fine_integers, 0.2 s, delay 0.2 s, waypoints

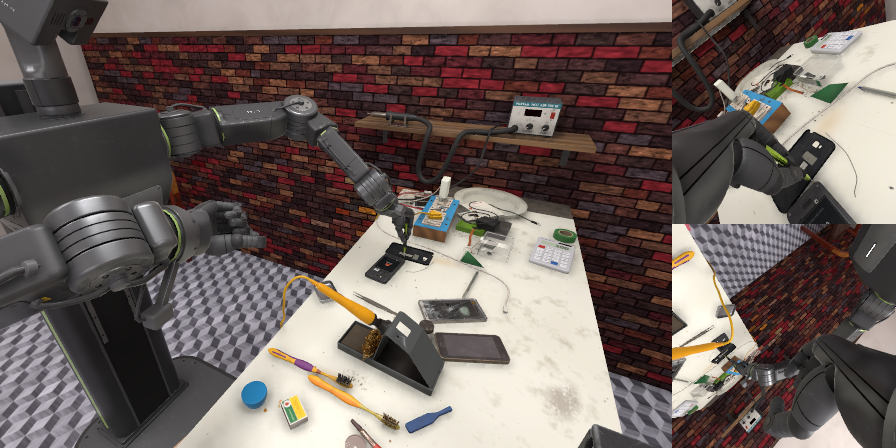R 485 -6 317, 60 76 -24, -79 54 -29, 16, tips 14 20 91, 14 59 92, 5 37 62, -8 34 56, -18 33 50. L 566 477 82, 15 1 -99, -35 -93 -6, 0, tips 16 -29 104, 14 -46 106, 5 -38 53, -8 -34 48, -17 -32 45. Camera 762 -319 558, -40 78 -48, 89 46 0
48510,-600,31658,-10336,15095,4289,1552,1398,1956,9082,1416,5863,9172,543,3674,6213,-834,3383,5568,-1814,3321,4995,56639,47704,8247,-30471,5622,-2297,2,1580,-2898,10445,1379,-4552,10571,532,-3769,5294,-804,-3424,4802,-1707,-3154,4538

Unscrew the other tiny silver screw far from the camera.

48537,-513,31648,-10227,15141,4253,1535,1416,1886,9121,1474,5886,9174,545,3706,6097,-838,3381,5440,-1756,3305,4986,56833,47841,8279,-25465,18842,-2304,0,1601,-4934,9616,1765,-2566,9556,532,-3772,5290,-817,-3435,4769,-1693,-3231,4507
